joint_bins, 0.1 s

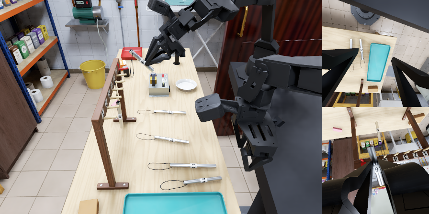R joints 49 27 61 -30 51 41, 528 -53 280, 72 24 -65, -32 95 -1, 11. L joints 54 4 99 -2 79 55, 281 179 181, 0 5 -100, -3 100 5, 66. Camera 420 500 545, 10 -79 -61, -99 -12 -1

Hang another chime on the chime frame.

127 128 127 129 126 128 3 128 128 128 128 128 128 255
